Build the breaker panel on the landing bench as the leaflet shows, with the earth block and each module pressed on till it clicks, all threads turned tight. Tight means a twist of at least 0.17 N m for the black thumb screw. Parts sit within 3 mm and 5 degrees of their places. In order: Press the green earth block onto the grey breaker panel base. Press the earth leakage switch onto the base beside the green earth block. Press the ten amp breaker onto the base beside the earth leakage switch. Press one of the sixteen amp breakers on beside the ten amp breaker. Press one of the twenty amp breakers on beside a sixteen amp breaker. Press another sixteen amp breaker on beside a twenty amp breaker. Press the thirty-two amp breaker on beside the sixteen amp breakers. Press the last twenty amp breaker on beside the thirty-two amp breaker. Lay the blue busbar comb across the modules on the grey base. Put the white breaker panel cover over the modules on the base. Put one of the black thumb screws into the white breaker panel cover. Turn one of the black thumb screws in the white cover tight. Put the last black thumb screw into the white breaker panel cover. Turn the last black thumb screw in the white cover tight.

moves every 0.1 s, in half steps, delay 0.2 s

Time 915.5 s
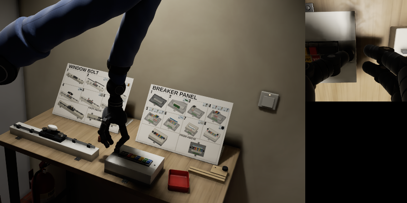C524 R472681543500600500405500532022t500477677i515521679m485522678e497505484

R500498486501408497500
R503498486499408498500
R504496488500408500500
R505498489500408500500
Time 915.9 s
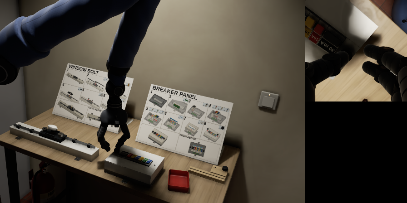C524 R472681541501600500404501472022t500477677i515521679m485522678e496504484

R508498490499408498500
R510498490499408498500
R511498495502408499500
R512498497502408499500
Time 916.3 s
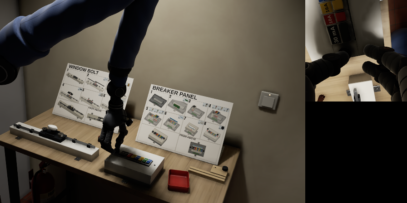C524 R474681538500600500444500417022t500477677i515521679m485522678e495502483

R511496498499408498500
R512496499499408498500
R509498503499406498500
R509498506500404500500
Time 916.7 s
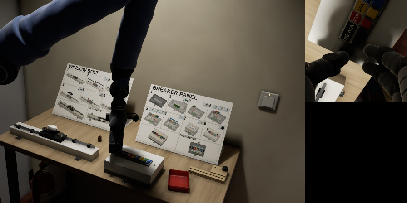C524 R476681538500600500510500401022t500477677i515521679m485522678e494501483

R508498509500404500500
R508496509502404499500
R505498511501404497500
R502500511499404498500
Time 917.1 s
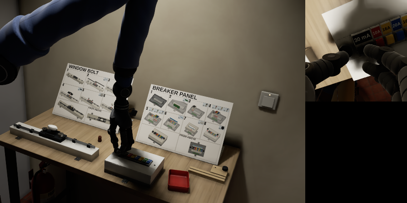C524 R479681539500600500579500439022t500477677i515521679m485522678e493500484

R499504513499404498500e512514514
R498508511500426500500
R499510506500464500500
R499512496500514500500t500499500
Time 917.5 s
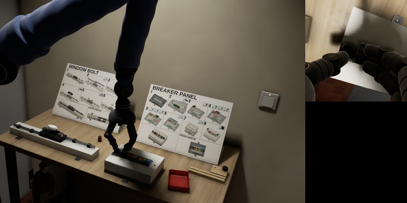C524 R480681542500600500600500504021t500478677i515521679m485522678e494501487

R499510488502560499500
R500508486502588499500t500498501
R497508485499598498500
R495508486499598498500t500498502
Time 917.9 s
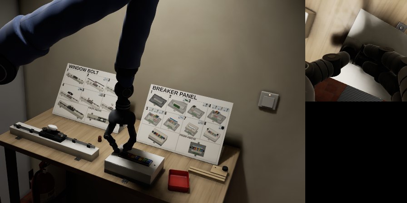C524 R480682542499600500600501493021t500478675i515521679m485522678e495502486

R492508488499600498500
R489508488499600498500
R490508490497600499500
R490508492497598499500
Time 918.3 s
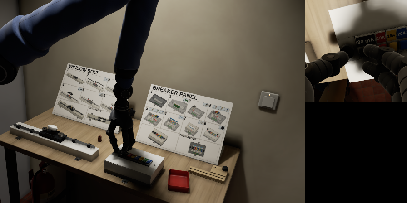C524 R478682539499600501571501430022t500477676i515521679m485522678e494502483

R488508493496596498500
R488508496496594501500t500501501
R488510496496594501500
R487510499496596501500
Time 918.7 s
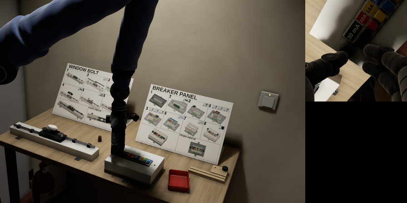C524 R476682538500600502507502400024t500475677i515521679m485522678e494502482

R488510501496596501500t500502501
R489510502497596502500e517524510
R489510502497596502500
R489510505498594504500t500501500
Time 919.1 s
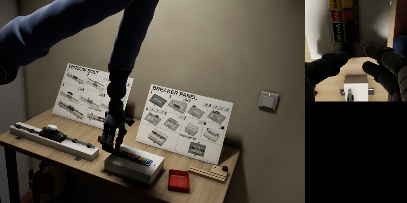C524 R474682539501600502442502418023t500476677i515521679m485522678e495503483

R491510508498596504500
R494510509498596504500t500499501
R495508511499596506500t500498501
R497508509499596506500t500497501
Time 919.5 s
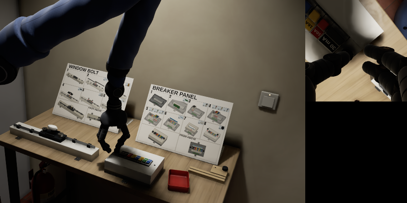C524 R472682542502600501402502483020t500479676i515521679m485522678e497506484

R500508507501596504500
R502508506501596504500t500496502
R504508507501596504500t500495502
R506508506502598503500t500494503
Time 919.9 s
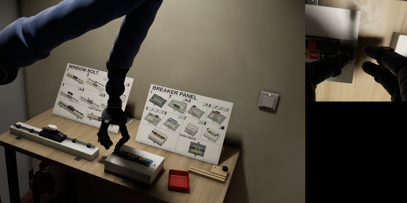C524 R473682544502600500410502543019t500480676i515521679m485522678e498507486

R507508503502600503500t500493503
R510508500502600503500
R511508498501600502500t500492503
R511508495503602501500t500491503
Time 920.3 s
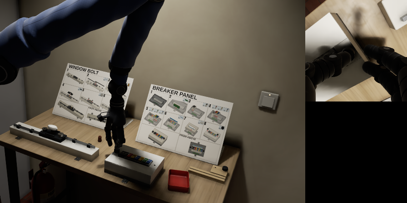C524 R475682546501600499468501595018t500481675i515521679m485522678e499508485

R511508495503604501500t500490504
R512508492503604501500t500489504e508516483
R509508489503600501500
R506508491503566501500t500489504
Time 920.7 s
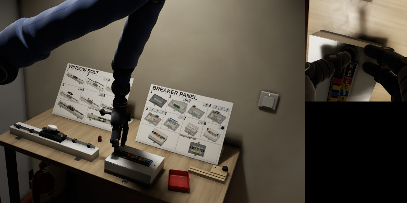C524 R477682546500600499532500595019t500480675i515521679m485522678e499508484

R503508493502526499500t500488504
hold
R497510495t500488503
R497508495t500488503
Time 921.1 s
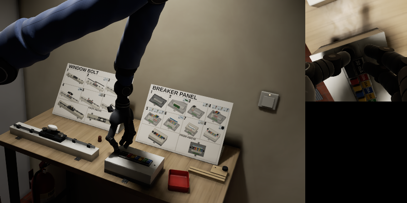C524 R479682545500600500572500570020t500479676i515521679m485522678e499509481

R496500493
R496492493500498500500t500487504
R492492498502464499500t500492502
R486492505501424497500t500506499
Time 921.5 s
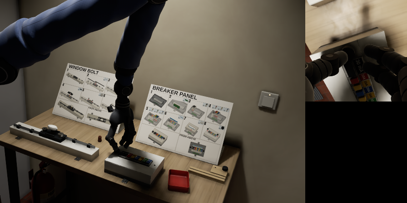C524 R479681545500600500571500570028t500471678i515521679m485522678e498509481

R485496506499404498500t500509498
R483498504499400498500t500508498
R484498501500400500500t500504498
R483498497500402500500t500502499
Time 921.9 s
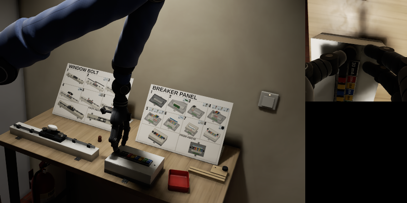C524 R477681546500600500523500597025t500474678i515521679m485522678e498508482

R484498494501402497500
R487498492501404497500
R489498491500404500500
R488498489500404500500
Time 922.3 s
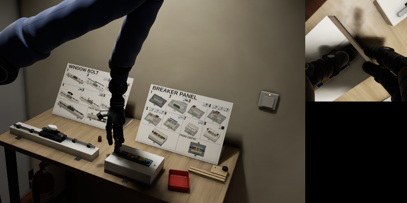C524 R474681546501600500452500588022t500477677i515521679m485522678e498507484

R489498488499406498500
R493498486499408498500
R495498486499408498500
R497498485500408500500
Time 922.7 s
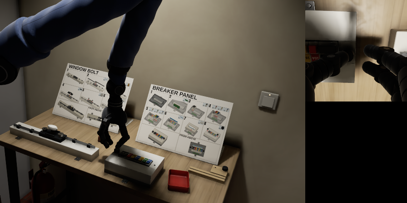C524 R472681543500600500404500527022t500477677i515521679m485522678e497505484

R500498486500408500500e499500488
R503498486501406497500e499500488
R504498488501406497500
R505496489499408498500
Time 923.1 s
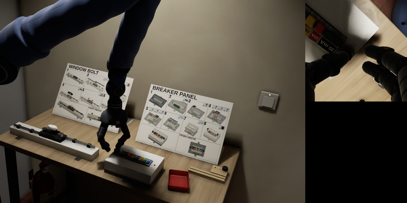C524 R472681540500600500406500467022t500477677i515521679m485522678e496504483

R508498490500408500500
R509498492500410500500
R510498493499408498500
R511496495499408498500
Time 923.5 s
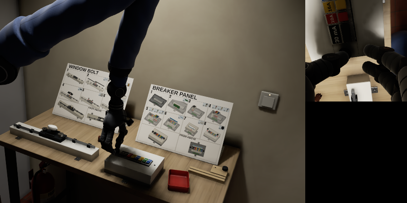C524 R474681538500600500456500410022t500477677i515521679m485522678e495503481

R512498499499408498500
R513498501502408499500
R511498502500406500500
R509496503499404498500
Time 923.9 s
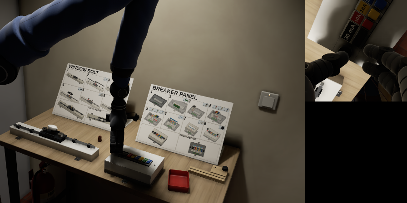C524 R477681538500600500515500401022t500477677i515521679m485522678e494502482

R509498506499404498500
R507498510502404499500
R505498511502404499500e505508504
R503500512499402498500e508510509
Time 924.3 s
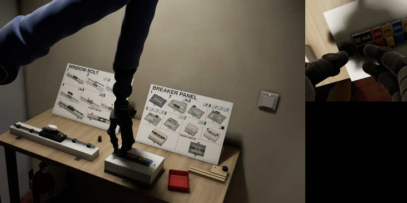C524 R479681539500600500576499435022t500477677i515521679m485522678e494501483

R502502513499404498500e508512516
R500506510500420500500e510510518
R498510504500456500500e512514514
R498510497500502500500
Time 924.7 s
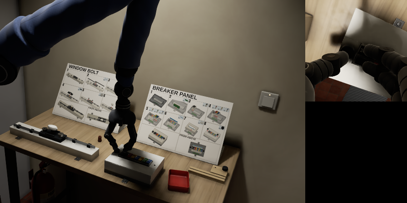C524 R480681542500600500600500501022t500477677i515521679m485522678e494502485

R499510491502552499500
R498508487502586499500
R497508485500598500500
R495508486499602498500t500498502
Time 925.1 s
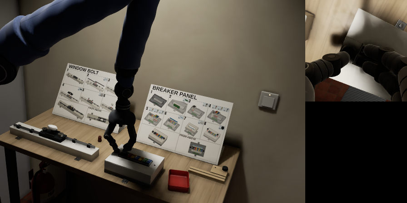C524 R480682541500600500599501489021t500478675i515521679m485522678e495502485

R492508488499600498500t500498502
R490508490499598498500
R490508492499596498500
R489508495497596499500
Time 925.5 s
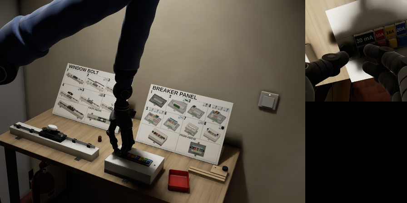C524 R478682538499600501560501420022t500477676i515521679m485522678e495502482

R491508497497598499500t500498502
R489508498497598499500t500497502
R488508501497598499500
R488508503497596499500e517524510
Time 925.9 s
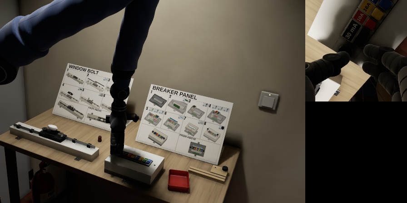C524 R475682538499600501494501400021t500478676i515521679m485522678e495503481

R488510503497594499500t500496502
R489510502497594502500
R491510504497594502500
R493512504497596502500t500496502
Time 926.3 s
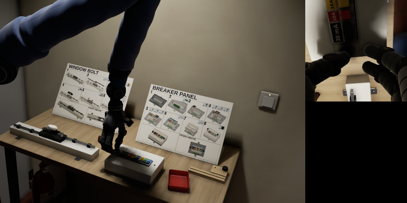C524 R473682539501600502438502421021t500478676i515521679m485522678e496505481

R494514506498598504500
R496516505498598504500
R498518504498596504500
R498518504499598506500
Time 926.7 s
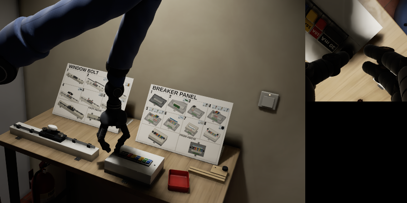C524 R472682543502600502401502487021t500478676i515521679m485522678e498507484

R498518504500600507500
R499518503500600507500t500494503
R501518502500602507500
R502518499501600509500e514526495
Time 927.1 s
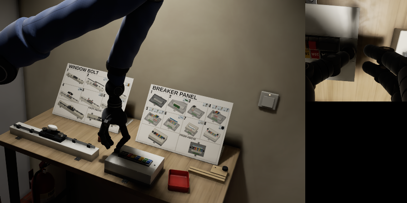C524 R473682545503600501412503547021t500478676i515521679m485522678e499508485

R502518499503602508500e512526489
R499518498503590505500t500493503
R493518497503554505500
Rt500495502
